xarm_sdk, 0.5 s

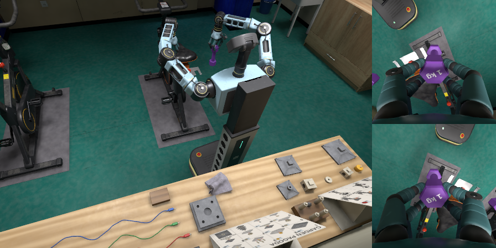R 520 -122 276, 0 0 -100, -30 96 1, 30, tips 19 -23 130, 19 23 131, -19 23 130, -19 -22 130. L 567 214 276, 0 -1 -100, 54 84 -1, 30, tips 19 23 130, 19 -23 131, -19 -22 130, -19 23 131. Base. Camera -734 728 1206, 55 -29 -78, -41 -91 4
right.set_servo_cartesian([519.6, -122.1, 276.3, 179.7, -0.1, -162.8])
right.set_gripper_position(227)
right.move_thumb(18.5, -23.0, 130.2)
right.move_index(18.6, 23.1, 130.7)
right.move_middle(-18.6, 22.7, 130.5)
right.move_ring(-18.6, -22.4, 130.3)
left.set_servo_cartesian([567.0, 213.7, 276.3, -179.6, 0.2, 147.0])
left.set_gripper_position(229)
left.move_thumb(18.6, 23.3, 130.3)
left.move_index(18.6, -23.0, 130.7)
left.move_middle(-18.6, -22.3, 130.5)
left.move_ring(-18.6, 22.6, 130.6)
base.move(0.0, 0.0, 0.0)

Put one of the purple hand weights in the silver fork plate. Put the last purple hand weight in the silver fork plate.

right.set_servo_cartesian([518.0, -121.9, 280.1, 179.7, 0.0, -162.8])
right.set_gripper_position(115)
right.move_thumb(18.1, -2.5, 122.8)
right.move_index(21.6, -10.9, 112.7)
right.move_middle(-15.6, -10.3, 113.5)
right.move_ring(-15.6, 9.6, 113.3)
left.set_servo_cartesian([501.9, 207.1, 193.6, -180.3, 1.2, 147.1])
left.set_gripper_position(115)
left.move_thumb(17.8, 3.0, 123.1)
left.move_index(19.6, 10.7, 112.9)
left.move_middle(-17.6, 10.7, 114.5)
left.move_ring(-17.6, -9.6, 114.6)
base.move(0.0, -0.2, 0.0)
